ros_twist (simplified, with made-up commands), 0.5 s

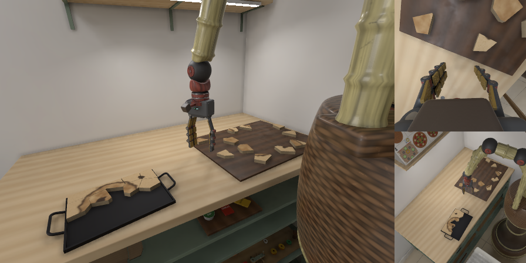R 436 368 70, 0 1 -100, -61 -79 0, 77. Base. Camera -232 392 385, 93 -1 -36, -3 -100 -5

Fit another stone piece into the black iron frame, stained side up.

twist: {linear: {x: 0.165, y: -0.184, z: 0.001}, angular: {x: -0.01, y: 0.00, z: -0.79}}
gripper: {position: 0.077}
cmd_vel: {linear: {x: 0.000, y: 0.000}, angular: {z: 0.000}}
